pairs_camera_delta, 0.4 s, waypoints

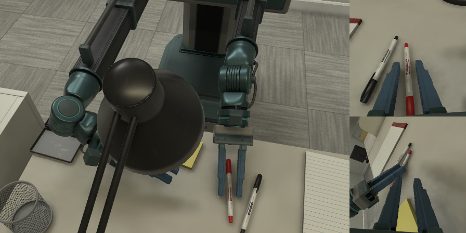R -11 118 673, 86 50 11, -49 74 46, 20. L 118 158 692, -6 100 -6, -100 -6 4, 26. Camera 659, 0 -61 -79

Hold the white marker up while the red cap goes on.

L: position x=+4 y=-43 z=-16 rotation rx=-10.5 ry=-0.7 rz=+0.1
